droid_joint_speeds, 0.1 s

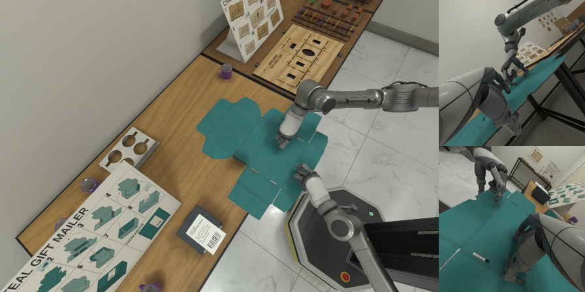R joints 27 24 -36 100 62 -77 -42, 545 -64 737, 0 1 -100, 0 100 1, 30, tips 14 19 122, 16 82 123, 7 47 80, -11 44 72. L joints -19 18 -43 110 -42 -15 45, 421 39 736, 53 -30 -80, -69 39 -60, 30, tips 14 -19 122, 16 -83 123, 7 -47 80, -10 -44 71. Torso joints 719. Base. Camera 528 393 1548, 27 -31 -91, -81 -58 -4

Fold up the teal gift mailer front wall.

[0.00, 0.00, 0.00, 0.00, 0.00, 0.00, 0.00, 0.71, 0.000, 0.000, 0.000, 0.000, 0.000, 0.000, 0.000, 0.000, 0.000, 0.000, 0.000, 0.000, 0.16, 0.03, -0.24, 0.33, 0.16, -0.91, -0.07, 0.71, 0.000, 0.000, 0.000, 0.000, 0.000, 0.000, 0.000, 0.000, 0.000, 0.000, 0.000, 0.000, 0.000, 0.000, 0.000, 0.00]
